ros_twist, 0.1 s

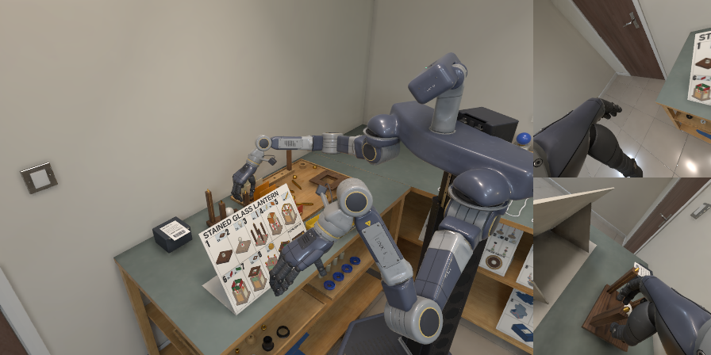R 531 -467 173, 0 0 -100, 93 36 0, 40, tips 15 19 124, 24 74 126, 6 74 125, -10 40 66, -21 39 59. L 535 209 362, 0 0 -100, -100 0 0, 96, tips 15 12 123, 21 -106 124, 4 -106 125, -13 -107 122, -28 -104 102. Base. Camera 733 759 963, -20 -84 -49, -96 26 -4

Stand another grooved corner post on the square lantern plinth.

right_twist: {linear: {x: 0.004, y: -0.001, z: 0.000}, angular: {x: 0.00, y: 0.01, z: -0.69}}
right_gripper: {position: 0.040}
right_thumb: {thumb_x: 0.000, thumb_y: 0.000, thumb_z: 0.000}
right_index: {index_x: 0.000, index_y: 0.000, index_z: 0.000}
right_middle: {middle_x: 0.000, middle_y: 0.000, middle_z: 0.000}
right_ring: {ring_x: 0.000, ring_y: 0.000, ring_z: 0.000}
right_little: {little_x: 0.000, little_y: 0.000, little_z: 0.000}
left_twist: {linear: {x: 0.000, y: 0.000, z: 0.000}, angular: {x: 0.00, y: 0.00, z: 0.00}}
left_gripper: {position: 0.096}
left_thumb: {thumb_x: 0.000, thumb_y: 0.000, thumb_z: 0.000}
left_index: {index_x: 0.000, index_y: 0.000, index_z: 0.000}
left_middle: {middle_x: 0.000, middle_y: 0.000, middle_z: 0.000}
left_ring: {ring_x: 0.000, ring_y: 0.000, ring_z: 0.000}
left_little: {little_x: 0.000, little_y: 0.000, little_z: 0.000}
cmd_vel: {linear: {x: 0.000, y: 0.000}, angular: {z: 0.00}}
